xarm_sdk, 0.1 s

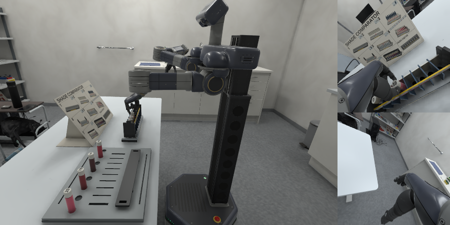R 222 -672 265, 0 0 -100, 77 -64 0, 96, tips 15 -12 123, 21 106 124, 4 106 125, -13 107 122, -28 104 102. L 476 -59 124, 0 0 -100, -100 -1 0, 9, tips 15 -28 124, 16 -60 126, 7 -45 63, -10 -42 56, -22 -42 51. Base. Camera 288 955 550, -3 -92 -38, -100 2 4
right.set_servo_cartesian([222.1, -671.6, 265.1, 179.9, -0.1, 49.9])
right.set_gripper_position(850)
right.move_thumb(15.0, -12.0, 123.1)
right.move_index(21.1, 105.7, 124.2)
right.move_middle(4.0, 106.3, 125.3)
right.move_ring(-12.5, 106.7, 121.6)
right.move_little(-28.1, 104.4, 102.2)
left.set_servo_cartesian([476.2, -58.9, 124.1, -179.9, -0.3, -89.5])
left.set_gripper_position(84)
left.move_thumb(15.2, -28.1, 124.3)
left.move_index(15.6, -60.0, 125.9)
left.move_middle(6.6, -45.2, 62.8)
left.move_ring(-10.4, -42.3, 56.1)
left.move_little(-22.0, -41.5, 51.1)
base.move(0.0, 0.0, 0.0)

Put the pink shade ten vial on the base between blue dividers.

right.move_thumb(14.9, -12.0, 123.1)
left.set_servo_cartesian([476.1, -58.8, 120.5, -179.9, -0.3, -89.5])
left.set_gripper_position(0)
left.move_thumb(16.2, -38.4, 122.1)
left.move_index(17.2, -49.3, 122.6)
left.move_middle(6.6, -45.2, 62.7)
left.move_ring(-10.6, -42.6, 55.8)
left.move_little(-21.3, -40.6, 51.7)
base.move(-0.1, 0.1, 0.0)
